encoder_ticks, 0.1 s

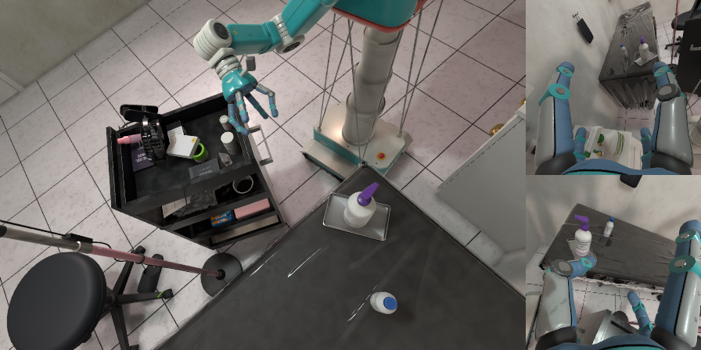R joints -35 0 102 127 -85 92 -115, -1 -593 1114, 82 -30 -50, -48 -82 -31, 66, tips 0 -40 123, 96 0 108, 0 39 123, -96 0 108. L joints 39 47 -19 128 -90 62 -81, 392 88 1246, 20 -89 -41, -89 -34 30, 126, tips 0 73 123, 73 0 123, 0 -73 123, -73 0 123. Torso joints 590. Camera 328 -808 1677, -38 19 -91, 75 64 -18
1645,2046,3206,3488,1085,3092,743,66,0,-40,123,96,0,108,0,39,123,-96,0,108,2490,2586,1835,3504,1019,2749,1123,126,0,73,123,73,0,123,0,-73,123,-73,0,123,590

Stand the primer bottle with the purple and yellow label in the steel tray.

1655,1998,3229,3485,1015,3077,758,67,0,-40,123,96,0,108,0,39,123,-96,0,108,2488,2585,1834,3504,1018,2748,1121,126,0,73,123,73,0,123,0,-73,123,-73,0,123,591
